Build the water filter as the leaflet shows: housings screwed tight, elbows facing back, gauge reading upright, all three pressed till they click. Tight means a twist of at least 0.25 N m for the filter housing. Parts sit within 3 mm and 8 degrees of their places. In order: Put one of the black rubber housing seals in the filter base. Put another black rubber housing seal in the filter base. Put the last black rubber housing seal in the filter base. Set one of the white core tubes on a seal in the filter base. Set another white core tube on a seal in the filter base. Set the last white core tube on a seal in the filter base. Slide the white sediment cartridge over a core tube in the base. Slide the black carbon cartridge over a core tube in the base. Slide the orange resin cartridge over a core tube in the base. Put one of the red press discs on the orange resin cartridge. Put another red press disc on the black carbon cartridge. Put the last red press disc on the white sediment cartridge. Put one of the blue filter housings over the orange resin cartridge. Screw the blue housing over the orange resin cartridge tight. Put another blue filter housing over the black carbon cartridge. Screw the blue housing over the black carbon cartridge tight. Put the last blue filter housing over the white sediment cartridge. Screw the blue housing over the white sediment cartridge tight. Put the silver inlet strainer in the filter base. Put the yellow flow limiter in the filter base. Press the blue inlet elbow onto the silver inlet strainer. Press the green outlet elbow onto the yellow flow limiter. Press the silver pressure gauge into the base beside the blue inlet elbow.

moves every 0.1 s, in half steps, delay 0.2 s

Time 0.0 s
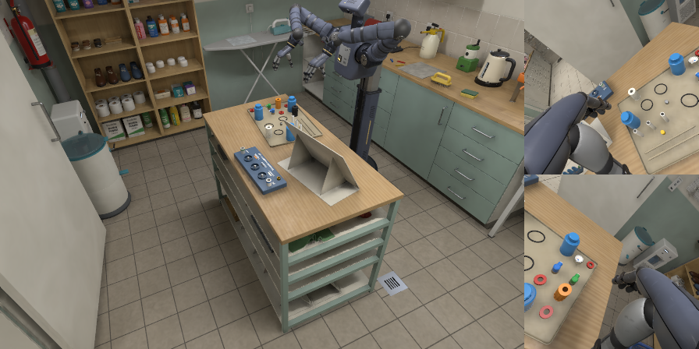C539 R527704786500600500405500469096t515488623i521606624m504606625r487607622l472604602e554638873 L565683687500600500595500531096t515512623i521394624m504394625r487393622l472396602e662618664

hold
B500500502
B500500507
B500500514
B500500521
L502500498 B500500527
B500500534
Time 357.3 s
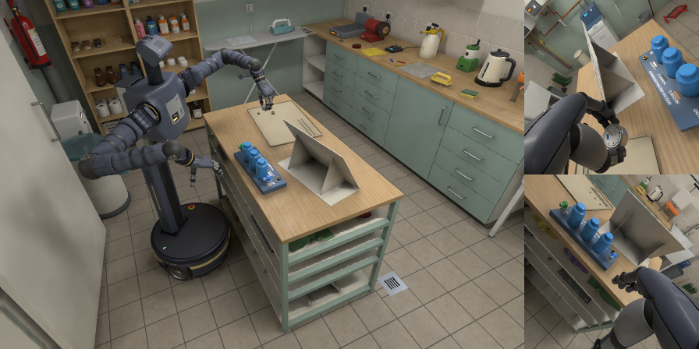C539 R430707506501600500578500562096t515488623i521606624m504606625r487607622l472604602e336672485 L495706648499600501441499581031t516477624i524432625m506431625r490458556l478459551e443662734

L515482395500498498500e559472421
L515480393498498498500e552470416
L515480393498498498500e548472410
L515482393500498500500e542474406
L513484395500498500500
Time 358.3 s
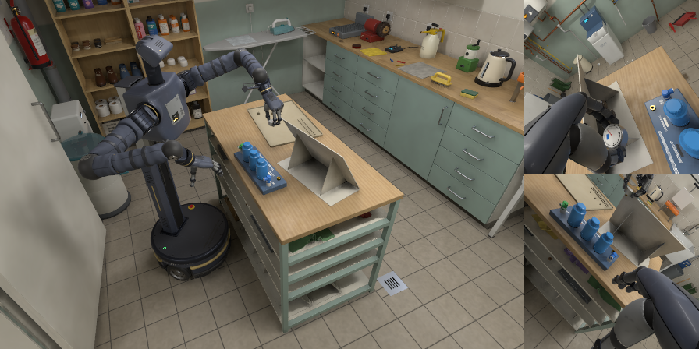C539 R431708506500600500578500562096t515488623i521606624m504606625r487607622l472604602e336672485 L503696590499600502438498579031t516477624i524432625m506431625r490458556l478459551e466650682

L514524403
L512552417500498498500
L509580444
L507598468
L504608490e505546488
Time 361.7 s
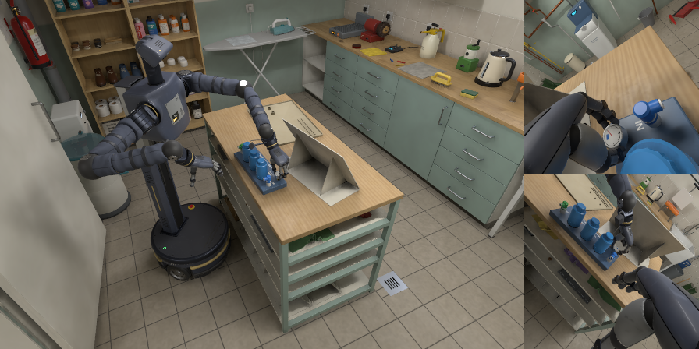C539 R431708506500600500578500562096t515488623i521606624m504606625r487607622l472604602e336672485 L507752561501600501439499579030t516477624i524432625m506431625r490458556l478459551e467680653

L500512500
hold
hold
hold
L500502502
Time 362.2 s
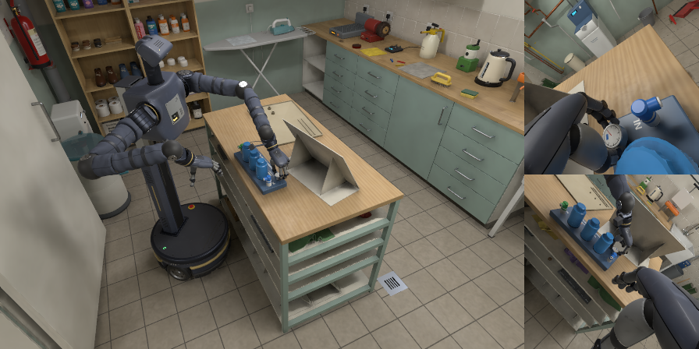C539 R430707506501600500578500562096t515488623i521606624m504606625r487607622l472604602e336672485 L507754561501600501439500579030t516477624i524432625m506431624r490458556l478459551e467681652

L500496502
L500494502e502490498
hold
L498494502
hold
hold
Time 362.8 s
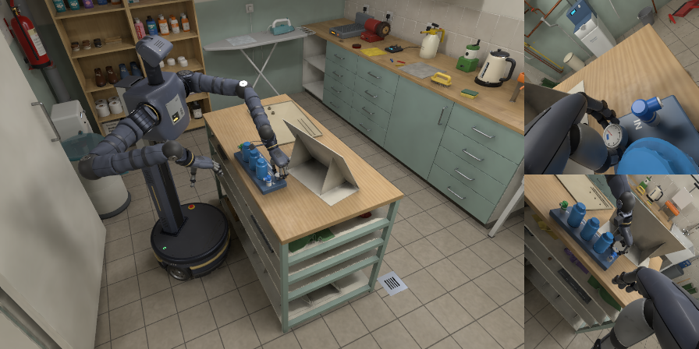C539 R431708506500600500578500562096t515488623i521606624m504606625r487607622l472604602e336672485 L507753561500600501439499579030t516477624i524432625m506431625r490458556l478459551e467680652

L500498500t500484496i499509498m500508498
L500500500t500495499i499503499m500503499
Lt500501500i500499500m500499500
Lt500502500i500498500m500498500
Lt500503500i500497500m500497500
Lt500504500i500496500m500496500
Lt500508500i500491500m500492500r500500503l500500503
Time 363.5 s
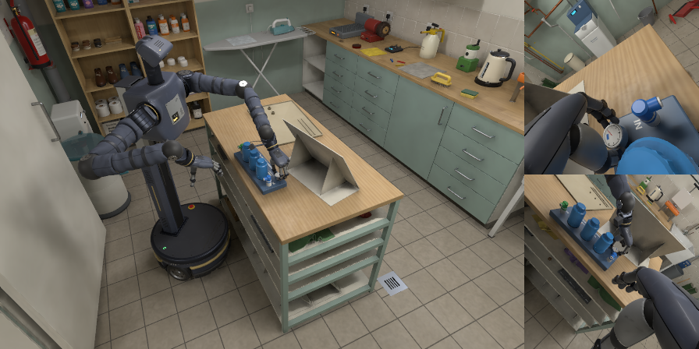C539 R431708506500600500578500562096t515488623i521606624m504606625r487607622l472604602e336672485 L507754561501600501439499579036t516480625i524429625m506428625r490458556l478459551e467680652

L498496500t499506500r500501504l500501503
L498476502i499495500r500500505l501502506
L498452502r500501505l500501503
L494426506r500500503l500500503
L489408513r500500502l500500502e505440528
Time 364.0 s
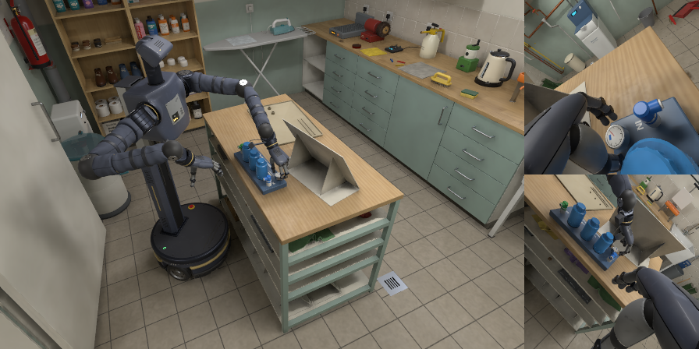C539 R431708506500600500578500562096t515488623i521606624m504606625r487607622l472604602e336672485 L507748561501600501439499579051t515487625i524420626m506420625r490458562l478460556e468677654

L479402521r500500502e504430538
L467408532
L456416540m501500500l501500501
L450420546r500501501
L446426550
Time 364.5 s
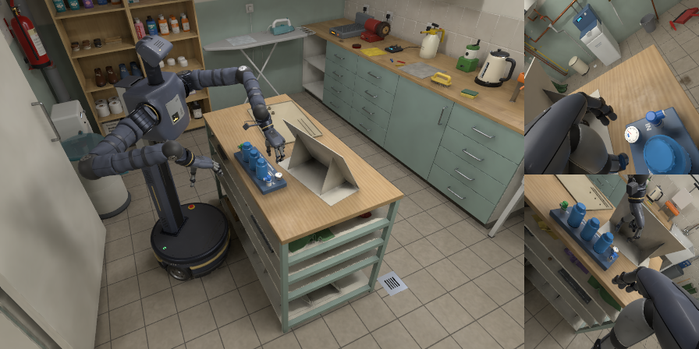C539 R430708506500600500578500562096t515488623i521606624m504606625r487607622l472604602e336672485 L500724568501600501439500579051t515487625i523420626m506420625r490459565l478460558e469661665

L444428553r500501501l500501501e489448561
L444432553e485448557
L448436548
L460450538
L471466527
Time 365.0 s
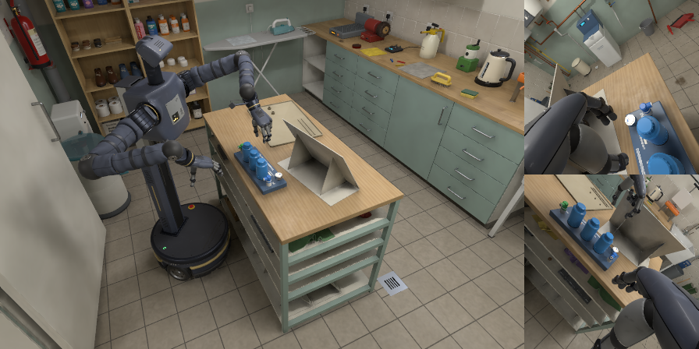C539 R430708506500600500578500562096t515488623i521606624m504606625r487607622l472604602e336672485 L486705582501600501439500579051t515487625i523420626m507420625r490460566l479461560e466648681

L485484515
L496494504
hold
hold
hold
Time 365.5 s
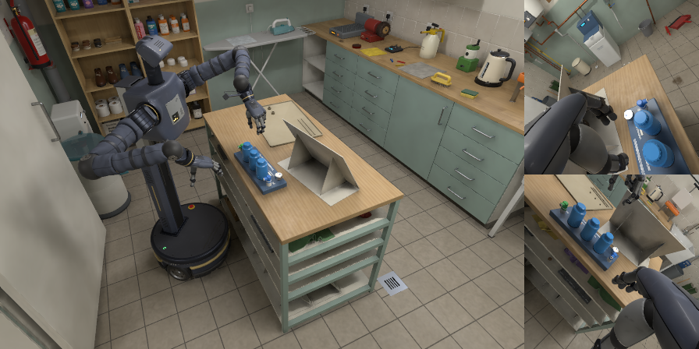C539 R431708506500600500578500562096t515488623i521606624m504606625r487607622l472604602e336672485 L482700585501600501439499579051t515487625i523420626m507420625r490460566l479461560e464646685

hold
hold
hold
hold
hold
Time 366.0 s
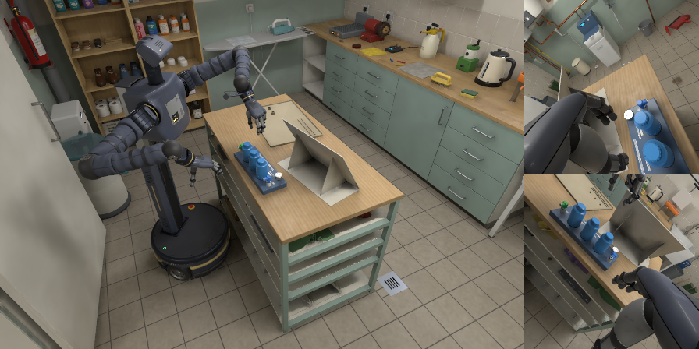C539 R431708506500600500578500562096t515488623i521606624m504606625r487607622l472604602e336672485 L482700585501600501439499579051t515487625i523420626m507420625r490460566l479461560e464646685

hold
hold
hold
hold
hold
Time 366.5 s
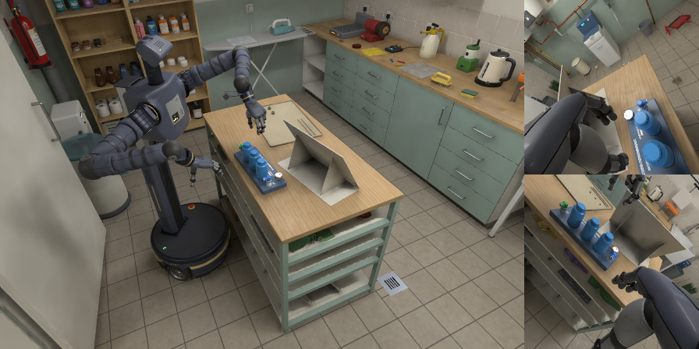C539 R431708506500600500578500562096t515488623i521606624m504606625r487607622l472604602e336672485 L482700585501600501439499579051t515487625i523420626m507420625r490460566l479461560e464646685

done
